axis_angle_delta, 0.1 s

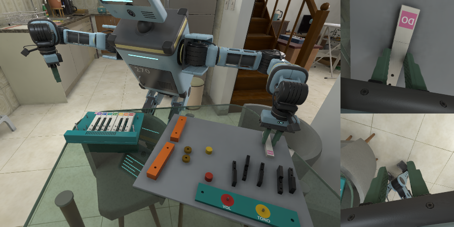R 419 -352 136, -1 0 -100, -47 -88 0, 32. L 321 631 28, -1 0 -100, 10 -100 0, 22. Base. Camera 940 481 479, -77 -33 -55, -41 91 2

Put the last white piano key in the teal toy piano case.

left position: 0.0 0.0 0.5; gripper: 1.7
base: 0.0 0.0 0.0
